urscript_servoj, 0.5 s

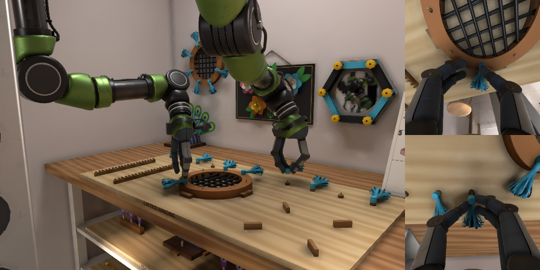R joints -20 34 42 -37 -88 -69, 616 -92 801, 0 3 -100, -8 100 3, 6, tips 0 -12 145, 12 12 147, -12 11 147. L joints -9 -6 98 38 -102 79, 389 106 809, 1 2 -100, -43 -90 -2, 23, tips 0 21 147, 12 -19 147, -12 -18 146. Torso joints 694. Base. Camera -182 -543 1048, 70 70 -17, 70 -71 -2
servoj([-0.3483, 0.5903, 0.7395, -0.6398, -1.5399, -1.2077]) # right
rq_move(242) # right
set_thumb([0.000, -0.012, 0.145]) # right
set_index([0.012, 0.012, 0.147]) # right
set_middle([-0.012, 0.011, 0.147]) # right
servoj([-0.1644, -0.1062, 1.7139, 0.6589, -1.7754, 1.3711]) # left
rq_move(209) # left
set_thumb([0.000, 0.021, 0.147]) # left
set_index([0.012, -0.019, 0.147]) # left
set_middle([-0.012, -0.018, 0.146]) # left
set_torso([0.694])
set_base([0.000, 0.000, 0.0000])

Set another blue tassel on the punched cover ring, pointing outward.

servoj([-0.4358, 0.4390, 1.0664, -0.6653, -1.5566, -1.4746]) # right
rq_move(255) # right
set_thumb([0.000, -0.004, 0.142]) # right
set_index([0.012, 0.004, 0.144]) # right
set_middle([-0.012, 0.003, 0.144]) # right
servoj([-0.1843, -0.0832, 1.7520, 0.3957, -1.9073, 1.0554]) # left
rq_move(210) # left
set_thumb([0.000, 0.021, 0.146]) # left
set_index([0.012, -0.018, 0.147]) # left
set_base([0.000, 0.000, -0.0002])
